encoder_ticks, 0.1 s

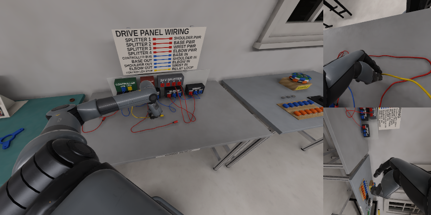R joints -31 74 28 137 45 -37 -16, 523 -392 283, 66 -41 -63, 64 75 19, 17, tips 16 23 123, 26 69 125, 6 44 75, -13 40 67. L joints 21 69 -28 113 76 -81 -58, 499 341 54, 12 45 -89, 2 89 45, 0, tips 17 -38 125, 24 -52 125, 6 -45 63, -14 -42 57. Torso joints 689. Base. Head 30 44. Camera 121 42 597, 62 36 -70, 50 -86 0
1693,2893,2368,3612,2560,1625,1868,17,16,23,123,26,69,125,6,44,75,-13,40,67,2288,2832,1724,3328,2908,1128,1390,0,17,-38,125,24,-52,125,6,-45,63,-14,-42,57,689,0,0,2048,2391,2549

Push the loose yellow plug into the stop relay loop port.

1693,2893,2368,3613,2559,1625,1869,17,16,24,123,26,69,125,6,44,75,-13,40,67,2228,2850,1728,3349,2892,1173,1381,0,19,-59,117,23,-35,117,6,-45,64,-13,-42,57,689,0,0,2048,2390,2549
